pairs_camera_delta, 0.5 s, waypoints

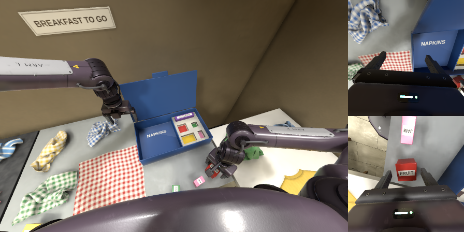R 200 256 571, 0 62 78, -65 -59 47, 80. L -254 25 597, 0 62 79, 99 -11 9, 110. Base. Head -8 52. Camera 669, 0 -61 -79

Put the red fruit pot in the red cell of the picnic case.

R: position x=-1 y=+11 z=+14 rotation rx=+0.3 ry=-0.6 rz=-0.6 | L: position x=+0 y=+0 z=+0 rotation rx=+0.1 ry=+0.0 rz=+0.0 | base forward=+0 left=+0 turn_left=+0.0
